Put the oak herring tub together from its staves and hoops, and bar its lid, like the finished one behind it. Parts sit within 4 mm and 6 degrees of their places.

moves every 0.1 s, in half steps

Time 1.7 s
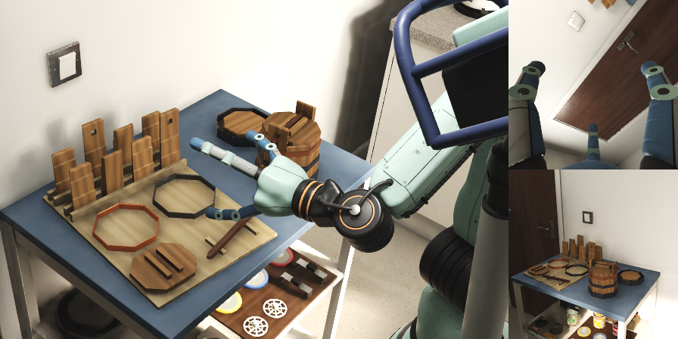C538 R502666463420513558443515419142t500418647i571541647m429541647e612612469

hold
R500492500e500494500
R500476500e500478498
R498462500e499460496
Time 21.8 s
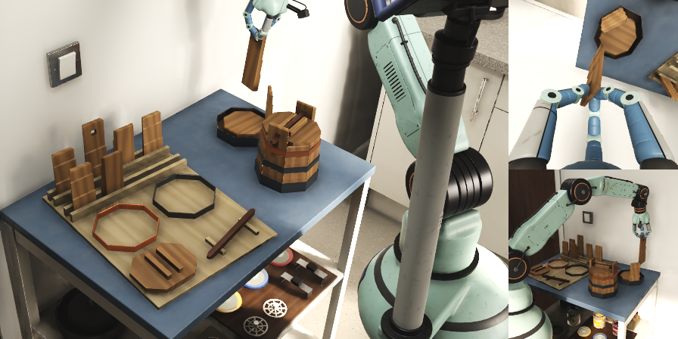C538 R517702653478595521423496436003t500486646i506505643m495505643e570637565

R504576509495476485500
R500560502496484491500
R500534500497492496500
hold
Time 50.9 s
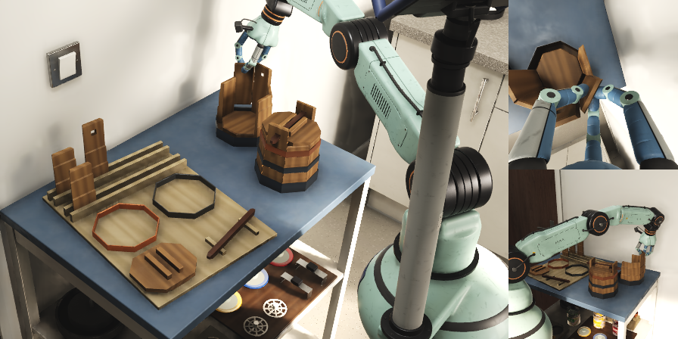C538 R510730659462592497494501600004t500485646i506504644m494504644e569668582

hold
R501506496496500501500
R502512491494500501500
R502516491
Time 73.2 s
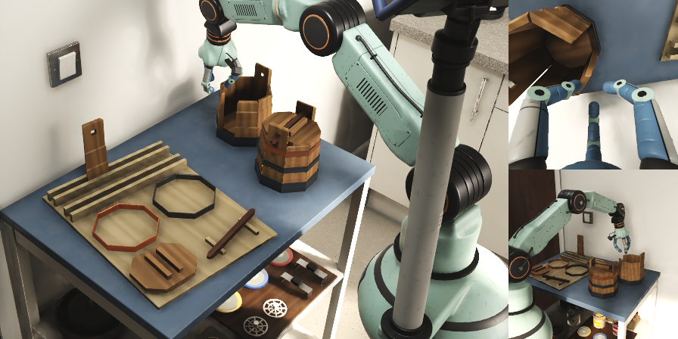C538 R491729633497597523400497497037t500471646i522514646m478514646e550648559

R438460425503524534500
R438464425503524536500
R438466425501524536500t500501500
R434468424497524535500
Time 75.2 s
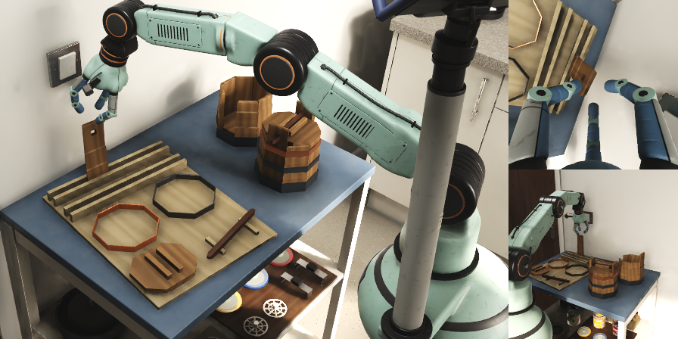C538 R426717573466594507438472573038t500473647i523514647m477514646e528657535

R496518499t500506500i495497500m504497500
R494536499t500512500i490494500m510494500
R492542500t500512500i490493500m510494500
R494534501t500506500i493495500
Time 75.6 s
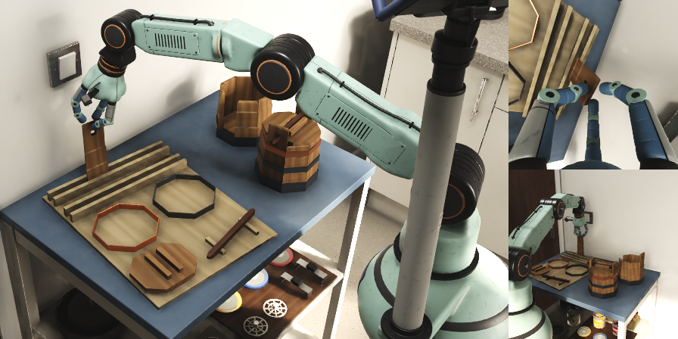C538 R425724573466594507438472573018t500484647i515509647m485509647e527659535

R496520501t500506498i493495497m507496497
R498508500t500512494i485491491m514491492
Rt500519490i478487485m521487486
Ri480487485m519487486
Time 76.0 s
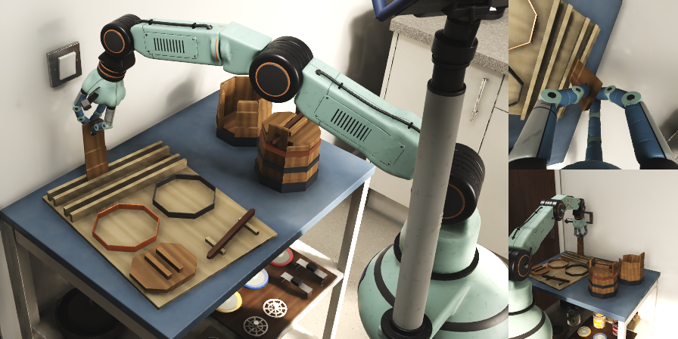C538 R425726573466594507438472573005t500486646i506507643m494507643e526661535

Rt500518490i484487488
Rt500518490m515488488
hold
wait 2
R500470500
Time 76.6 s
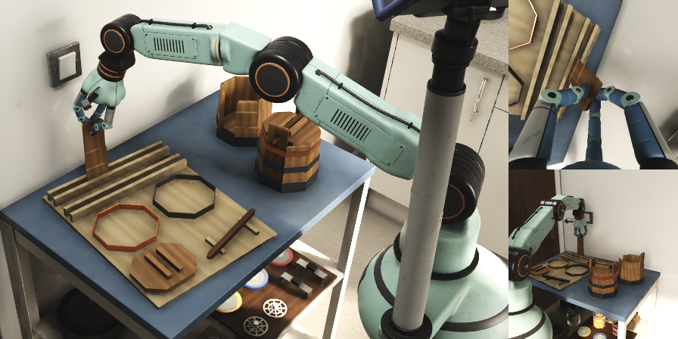C538 R425725573466594507437472573005t500486646i505507643m494507643e526661535

R502442502500504502500
R516426507501514504500
R532428516502526508500
R559450531500536510500i486489489
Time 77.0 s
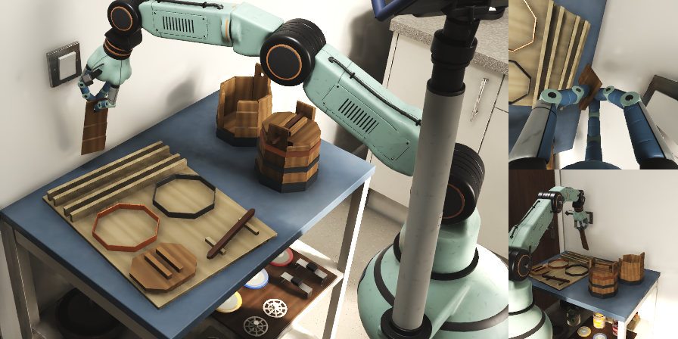C538 R429710576463592512450469581003t500486646i505506643m494505643e530651534

R584478544498542511500
R596496550496542511500
R596500550494540511500
R592504551492540510500
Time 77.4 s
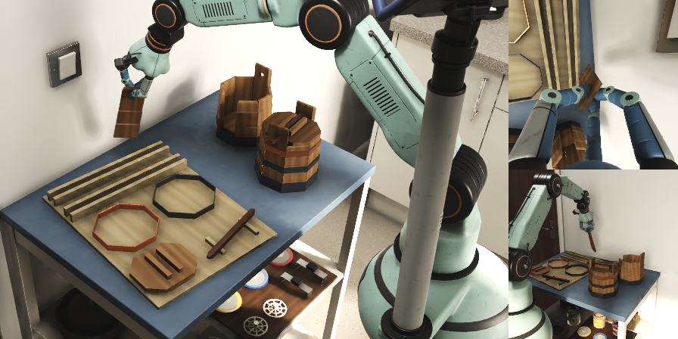C538 R447709586460590520476469592003t500486646i505506643m494505643e546631533

R590506553489542508500
R587508556487542505500
R585508556484542501500
R583510559482544500500
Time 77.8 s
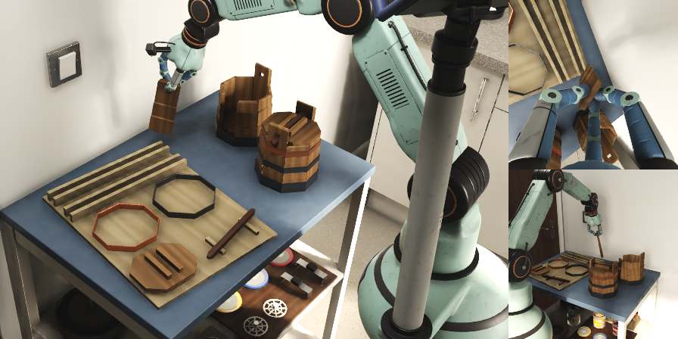C538 R469711599464590523512480597003t500486646i505506643m494505643e556624536

R580512562481544498500
R577514560481542496500
R575514560481542496500
R573514561480544494500
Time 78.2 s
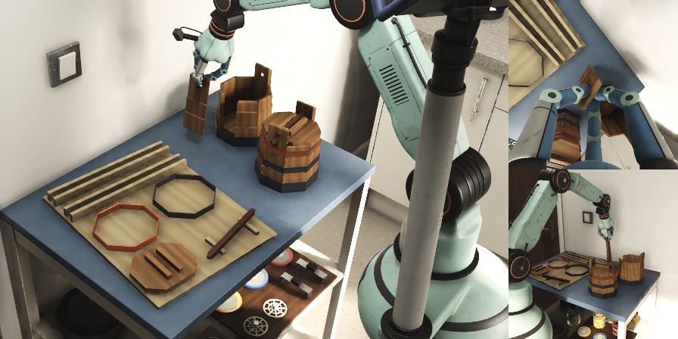C538 R486714613474594520543493590003t500486646i505506643m494505643e560625542

R569514560480542492500
R562514553484538491500
R547512542488530492500
R527506523493518495500
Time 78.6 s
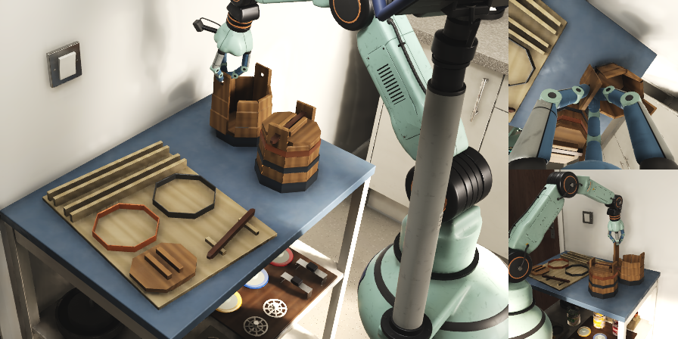C538 R498717623483598514564500576003t500486646i505506643m494505643e562629550

hold
R500500500
hold
R500500500
hold
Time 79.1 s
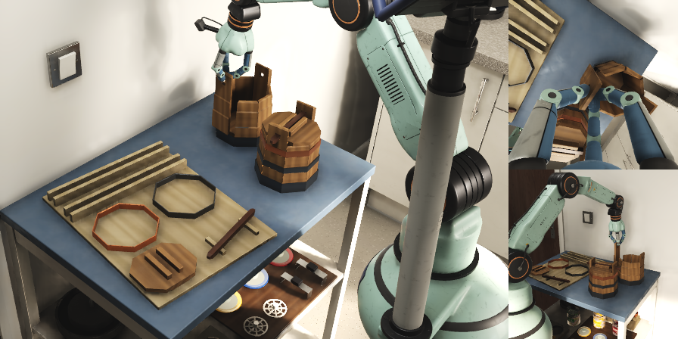C538 R499717623484598514565500576003t500486646i505506643m494505643e562630551

R505502507500496500500
R514510520498492500500
R519516525498492498500
R519516523498494498500
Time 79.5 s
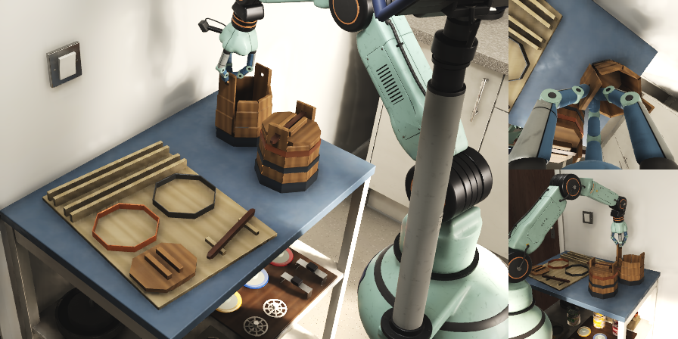C538 R501719627484598512562501579003t500486646i505506643m494505643e562632554

R513514516
R508516509
R503518504
R500522500
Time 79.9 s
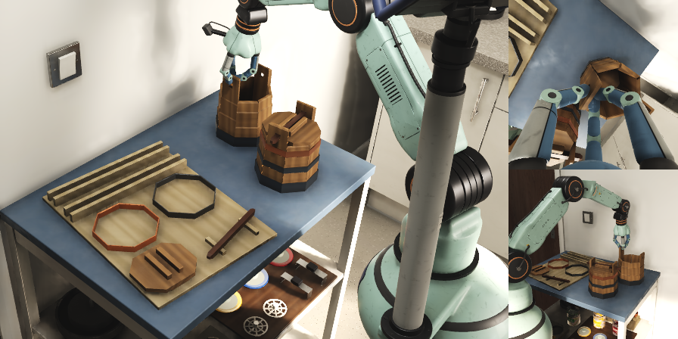C538 R503722629484598511561501579003t500486646i505506643m494505643e562634556

R500526500
R500526500
R500520500
hold
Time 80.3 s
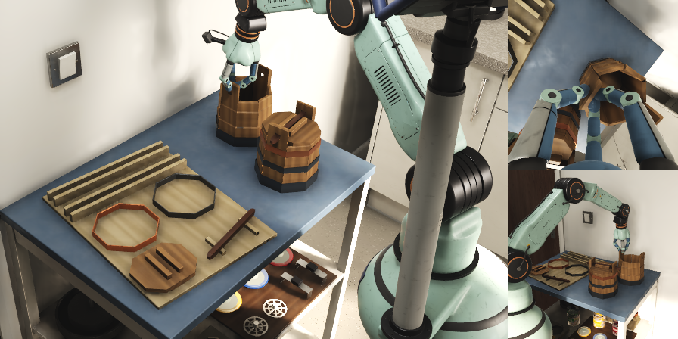C538 R503727629484598511561501579003t500486646i505506643m494505642e562635557

hold
R500500500
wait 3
R500500500
hold
hold
Ri487489489m514490489
Rt500513494i492492493m509493493
Rt500504498i499498498m501498498
Rt500499500i503501500m497501500
Rt500498499i504501500m496501500
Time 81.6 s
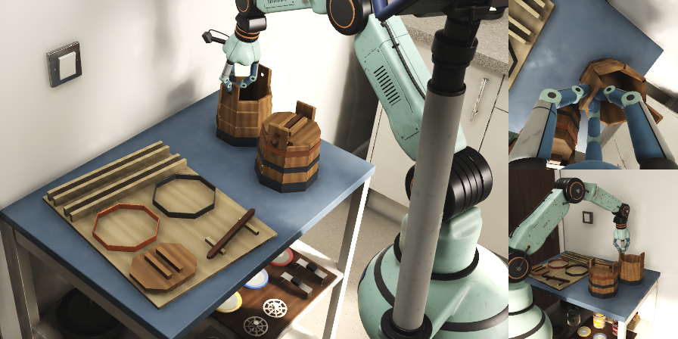C538 R503727629484598511561501579006t500485646i506507643m493506642e562635557

hold
Ri501500500m499499500
Rt500501500
Rt500502500i505499502m496501502
Rt500506497i499496499m501498499
R500496500t500507497i497495498m503497498
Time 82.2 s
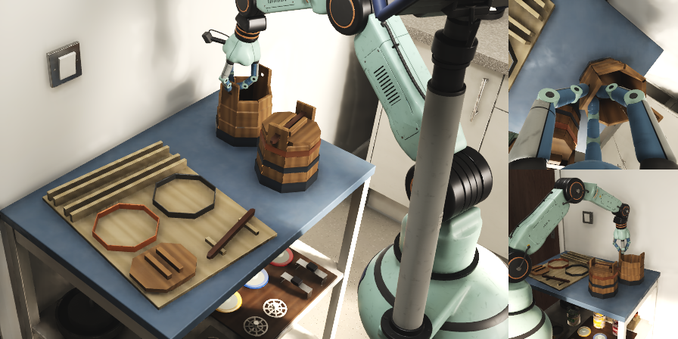C538 R503727629484598511561501579010t500485645i510507643m489507643e562635557

R500486500t500498499i503500500m497501500
R500474500t500484501i517508503m484509503
R500468500t500476501i525513503m476513504
R500470500i522512503
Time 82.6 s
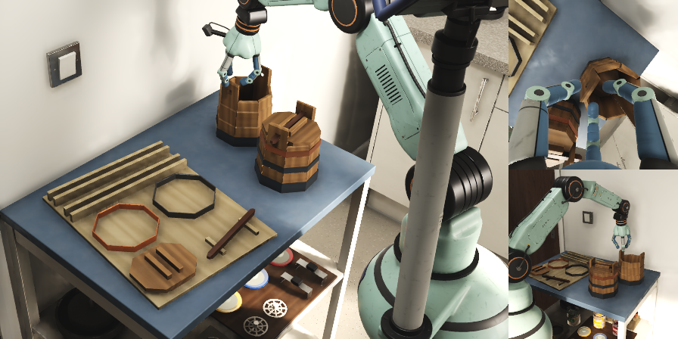C538 R503721629484598511561501579045t500467646i526515646m474515646e562634556

R500484500t500488501
Rm494503500
hold
hold
hold
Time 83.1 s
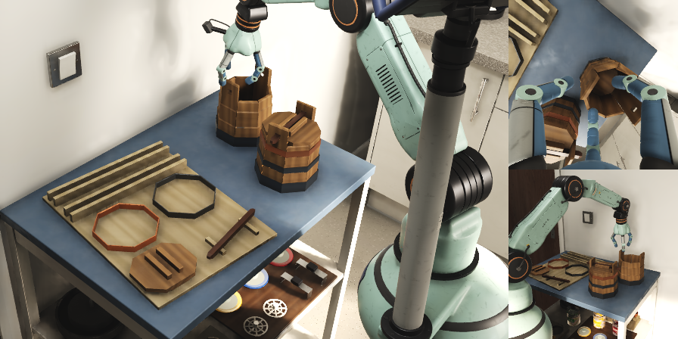C538 R503720629484598511561501579064t500460647i534520647m465520646e563633555

hold
Rt500495501i504503501m496503501
Rt500476501i521512501m479512502
Rt500452494i543525494m457525495
Rt500444484i550529486m447531484
Rt500453479i543525480m457525480
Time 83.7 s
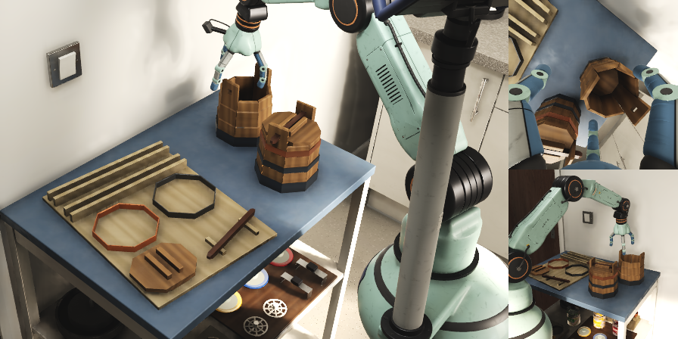C538 R503720629484598511561501579128t500426646i562535647m438536648e563633555

Rt500475484
Rt500489492
Rt500492493
Rt500494495
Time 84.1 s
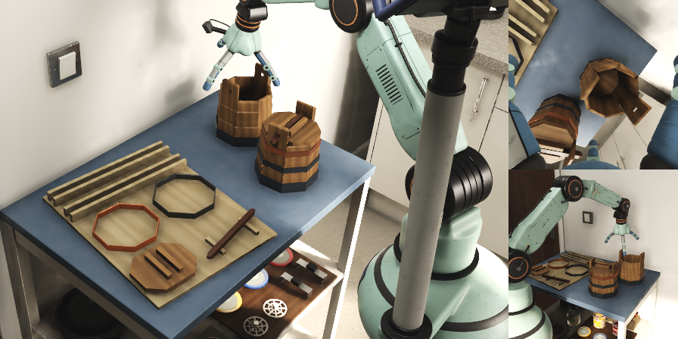C538 R503720629484598511561501579142t500392630i595555629m405555629e563633555

Rt500499497m500500499
Rt500501500i499499501m501499500
R496502480505490503500t500511509i488493509m512493508
R490506451513474505500t500512510
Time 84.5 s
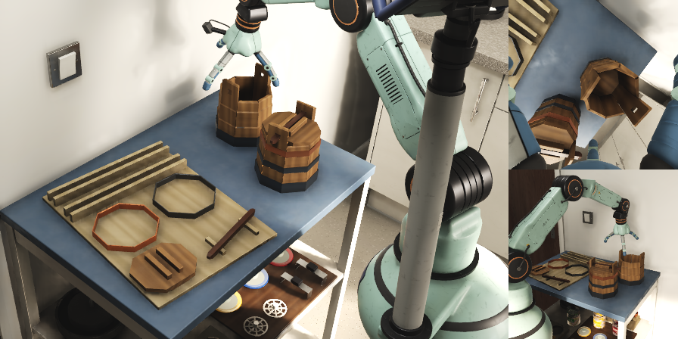C538 R503721628482598512559500581142t500394629i593553631m407553631e563632554

R483512424519460504500t500512510i489494508m511494508
R479516406523450504500t500513509i492496506m509495508
R474520401523448502500i494497504m509495507
R472524400522446498500t500505503i495497504m505497504
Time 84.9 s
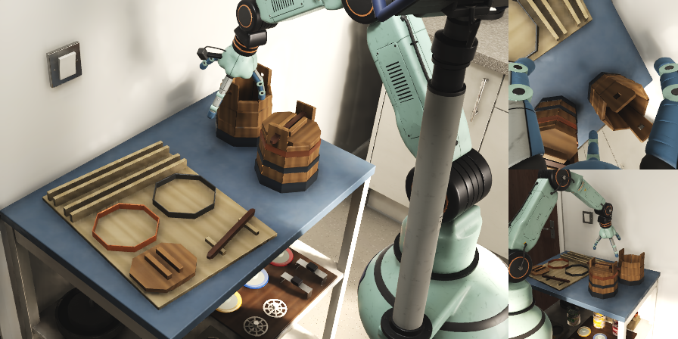C538 R498724609474594521528487595142t500410642i581547640m420546641e565621541

R471530404519446492500t500503502i495497504m505497503
R469534404516446487500t500501500i495497503m506497503
R467540405511448482500t500508503i487492506m515491507
R464544409504448479500t500502501i494496503m506497503
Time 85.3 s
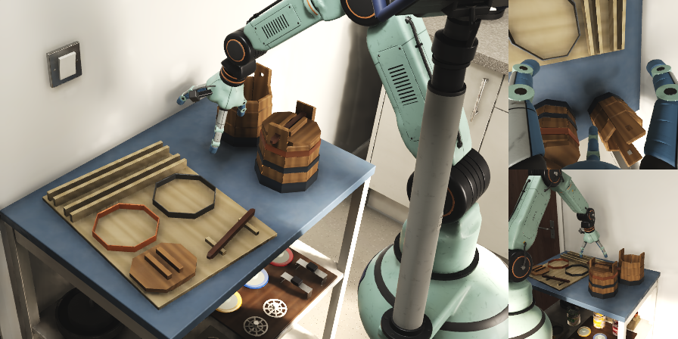C538 R492731588474594522486474596142t500414644i574543644m428542645e562619533

R459550418497448474500t500510504i486492506m512493505
R458556423490448469500t500496499i506504498m492504497
R459562427484450469500i507504497m492505496
R457566429482452469500
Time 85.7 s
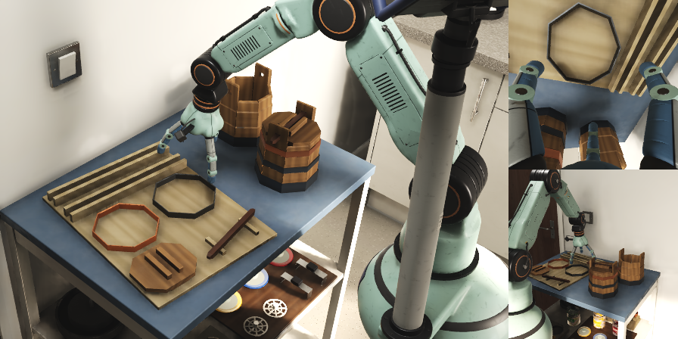C538 R484742572487599511450484585142t500417646i569540647m431539647e550627533

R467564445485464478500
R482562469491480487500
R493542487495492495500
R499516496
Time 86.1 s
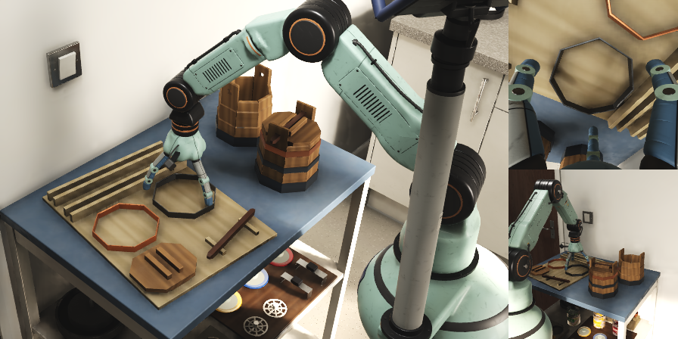C538 R479756562500600500431500572142t500412644i575543644m425544644e539638534

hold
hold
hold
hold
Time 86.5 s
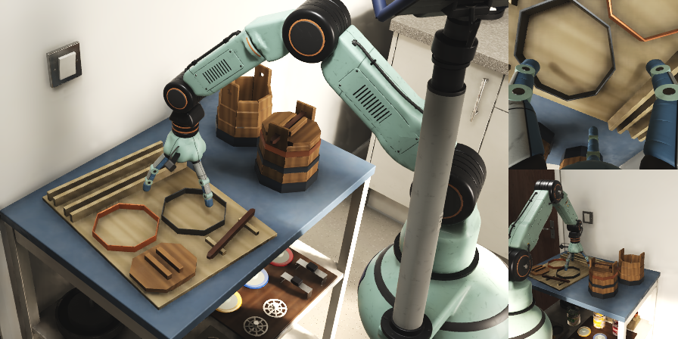C538 R479756561500600499431500572142t500412644i575543644m425544644e540638534

R500500498500496500500
R504500491500482500500
R511502482500466500500
R515500471500450502500
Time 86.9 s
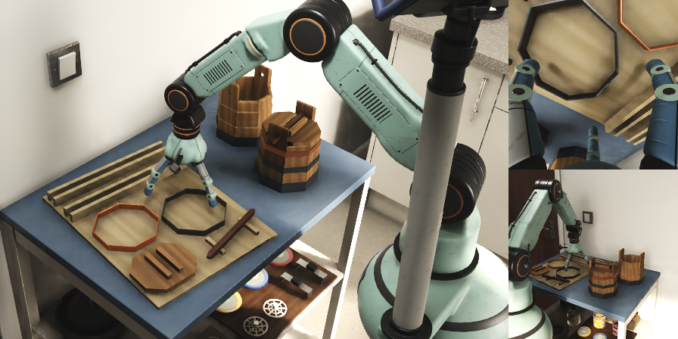C538 R480756560500600499424500565142t500412644i575543644m425544644e540637533

R516500466500440502500
R517500464500436500500
R517502464500438498500
R515502471500450500500
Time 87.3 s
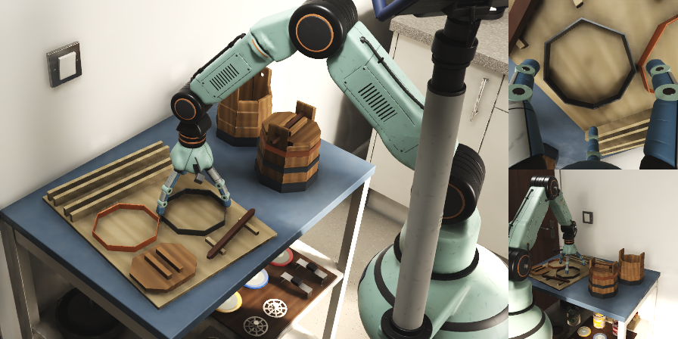C538 R484756552500600500402500520142t500412644i575543644m425544644e542633529

R510500480500464500500
R506500489500478500500
hold
hold
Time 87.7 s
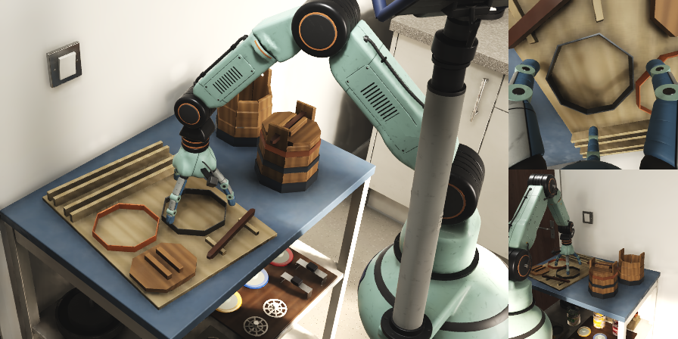C538 R485756549499600500400499502142t500412644i575543644m425544644e542632528

R504516497
R505532495502500498500
R504538497
R500532500
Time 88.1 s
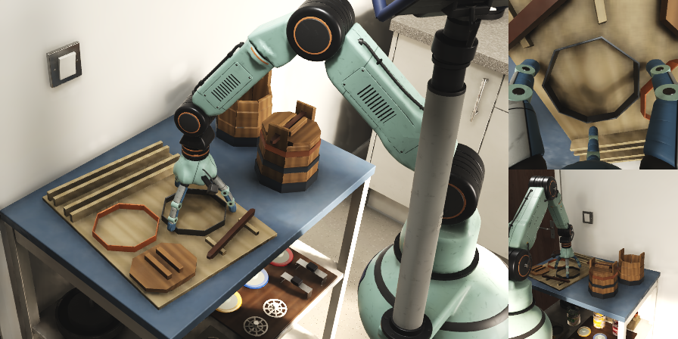C538 R486762548500600500400500502142t500412644i575543644m425544644e540635528

R502518500
R502506500
hold
hold
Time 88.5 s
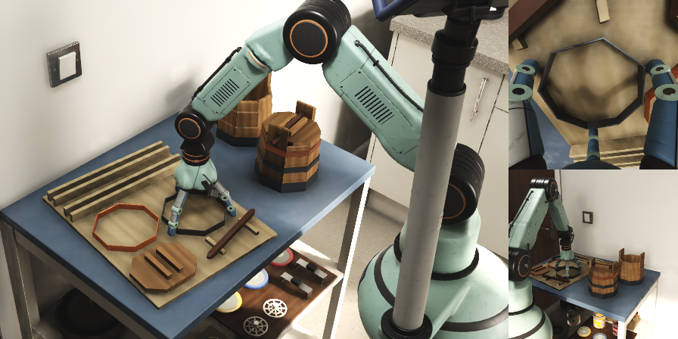C538 R486764548500600500400500502142t500412644i575543644m425544644e539636529

Rt500515503i489494503m510494503
Rt500516503
Ri491495502m508495502
Rt500501501i495497502m506496503
Rt500501502i488492505m513491505
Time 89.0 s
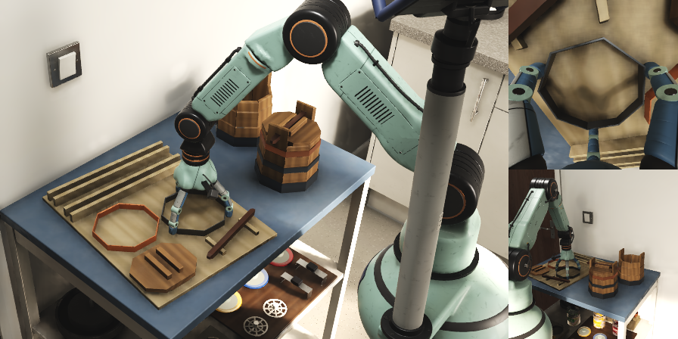C538 R486764548500600500400500502142t500422645i570541645m429542644e539636529

Rt500507504i481488506m520488506
R500500500t500511504i480488506m521488506
Rt500513504i482490505m519491505
Rm518491505
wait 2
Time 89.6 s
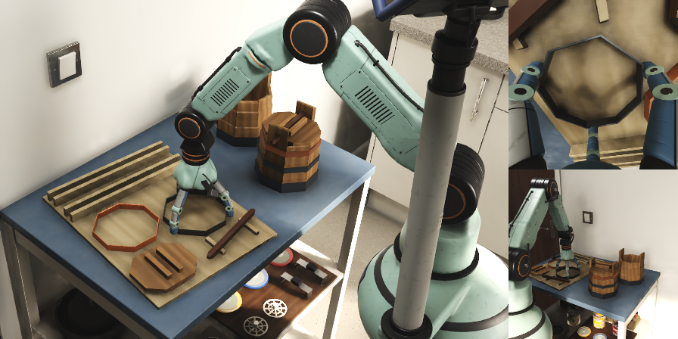C538 R486764548500600500400500502142t500419646i568539647m431539646e539636529

R500470500500502500500
R500436502500504502500
R501410504503512504500i483490505m517489505
R504400511503522505500
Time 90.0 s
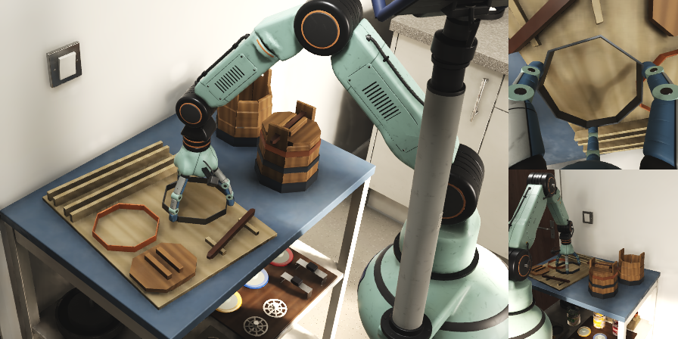C538 R486752549499600501400499506142t500419646i568539647m431539646e545629527

R511402535504522507500
R520414559503518505500
R526430576503516504500
R527436586505514503500i484489504
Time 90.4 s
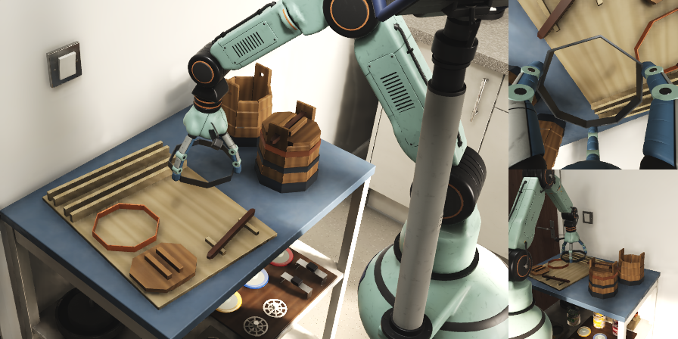C538 R489735558495600504402495520142t500419646i568539647m431539646e556620527

R528440588505512505500
R530442588503510505500
R530444590503510504500
R529446592502512502500
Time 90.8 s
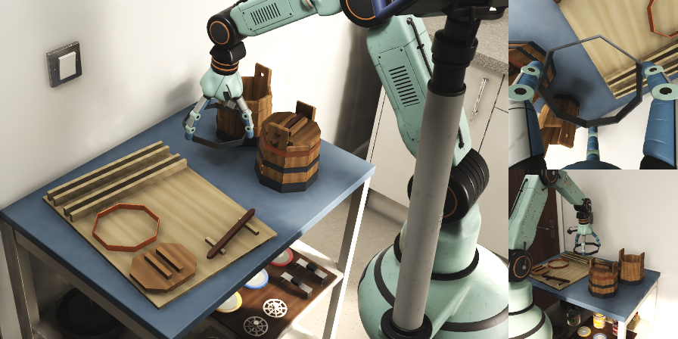C538 R496721580492599507405490529142t500418646i569538647m431539647e563617531

R527452595500512502500i484489504m516489504
R527458596500512502500
R528462598500512500500
R528468600500514498500
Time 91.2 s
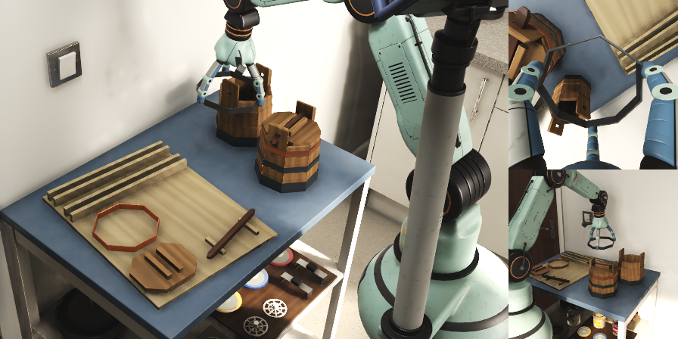C538 R502711601491599507408489538142t500418646i569538647m431538647e565620539

R526474601497514496500
R525478603497512496500
R525482605497512496500
R527490605495514497500i485488504m515489504
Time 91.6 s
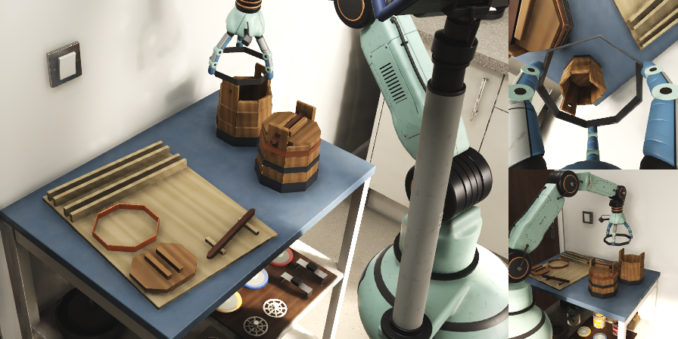C538 R507706623494600505412493547142t500418646i569538647m431538647e563630553

R525516593495520495500
R520544582495526493500
R510560549495524495500
R502558520497518496500
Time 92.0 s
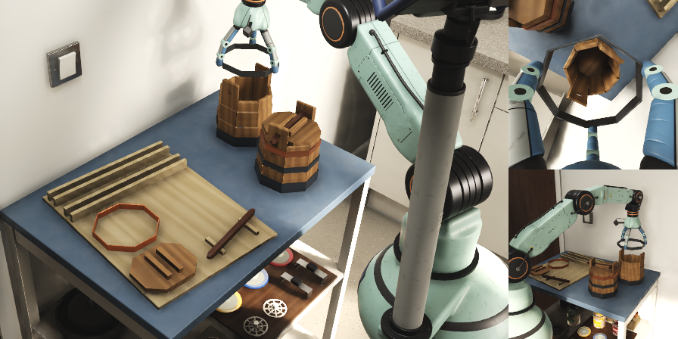C538 R512714640499600500421499561142t500418646i569537647m431538647e560649567

R498532502500510498500m514488504
hold
R500500498502500500500
hold
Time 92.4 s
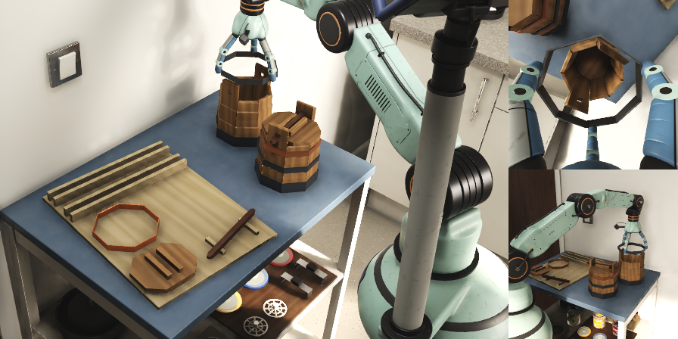C538 R512719640500600500424500565142t500418646i569537647m431538647e559651568

hold
hold
Rt500515505i486488504m514489504
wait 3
R498510502
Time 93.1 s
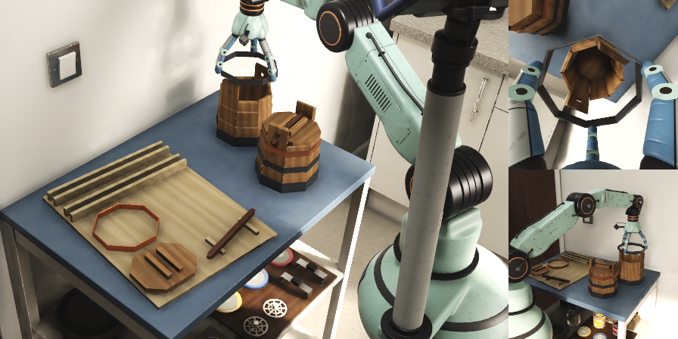C538 R512719640500600500424500564142t500417646i569537647m431537647e559650568

R497520505m513489504
R497526505
R500530502
R502540500
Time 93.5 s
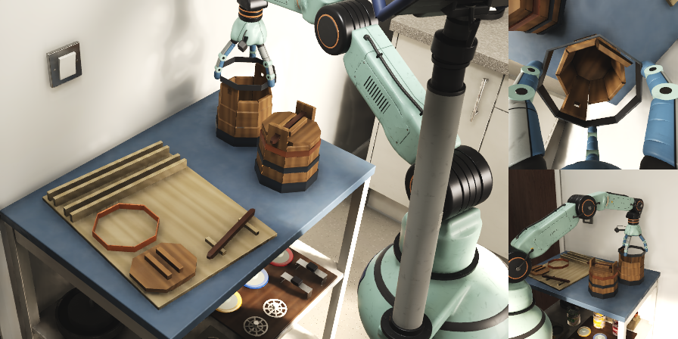C538 R511724641500600500424500564142t500417646i569537647m431537647e559653569

R500546500502498500500
R500540500
R500530500500500500500t500516505i487488504m512489504
R500528500
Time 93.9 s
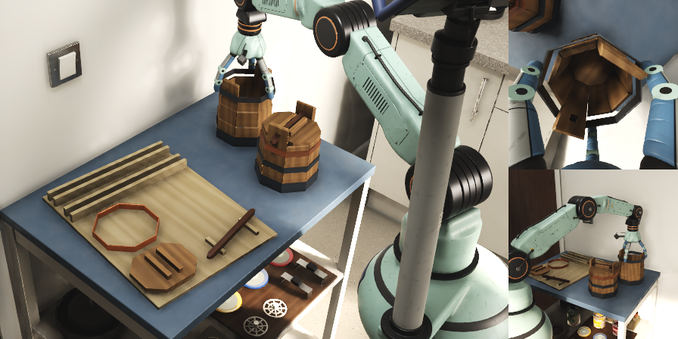C538 R511733641500600501423500564142t500417646i569537647m431537647e558654569

R500530500
R500532500
R500534500
R500534500
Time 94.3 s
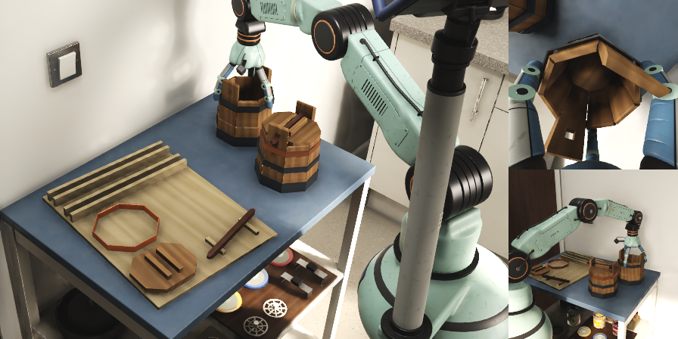C538 R511740641500600501423500564142t500417646i569537647m431537647e558657570

R500530500
R500518500
hold
hold
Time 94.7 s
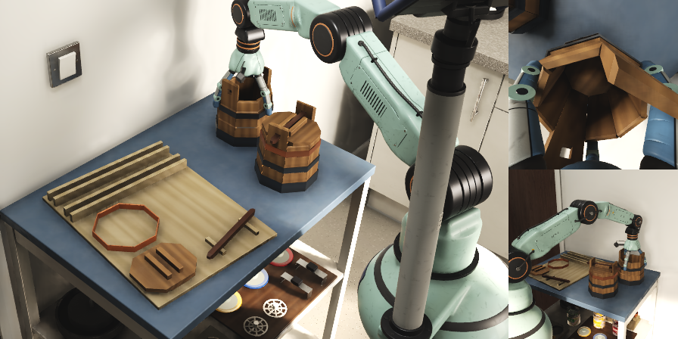C538 R511744641500600501423500564142t500417646i569537647m431537647e557658571

R500500500t500513504i491491503m508492503
Rt500504501i497497501m503497501
Rt500499500i501501500m499501500
Rt500497499i503502500m497502500
Rt500495498i504502499m496502499
Rt500495496i505504497m495504497
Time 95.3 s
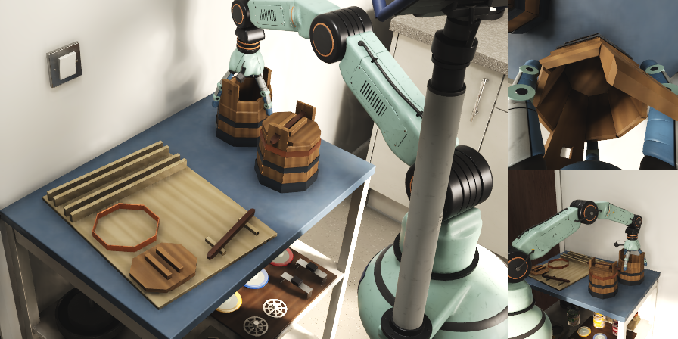C538 R511744641500600501423500564142t500414645i572539646m428540646e557658571

Rt500497498i504504498
Rt500501500i502503498m498503498
Ri501502499
Rm500501500
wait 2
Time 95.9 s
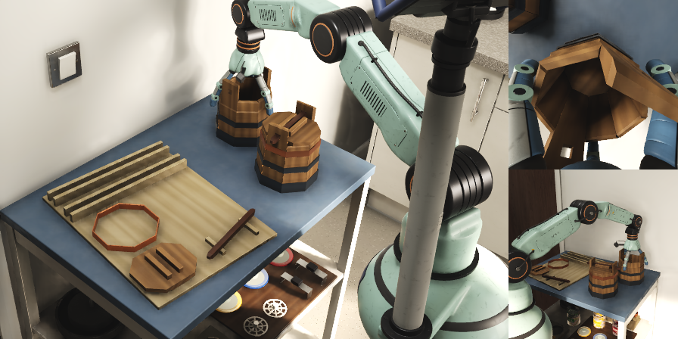C538 R511744641500600501423500564142t500413644i575543644m424543644e557658571

hold
R500470500t500503501i498499501m502499501
R500440500t500507503i492496504m508496504
R500420500t500503501i498499501m502499501
